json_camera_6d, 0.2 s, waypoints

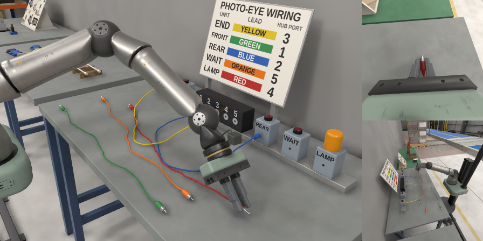R 142 199 801, 39 90 -20, -81 23 -55, 14. Base. Camera 573, 0 -90 -44
{"arm": {"position": [0.142, 0.199, 0.801], "rotation": [0.446, -0.372, -0.814, -0.806, 0.228, -0.546], "gripper": 0.014}, "base": [0.000, 0.000, 0.000]}

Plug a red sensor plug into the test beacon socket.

{"arm": {"position": [0.148, 0.169, 0.788], "rotation": [0.540, -0.410, -0.735, -0.719, 0.230, -0.656], "gripper": 0.000}, "base": [0.000, 0.000, 0.000]}
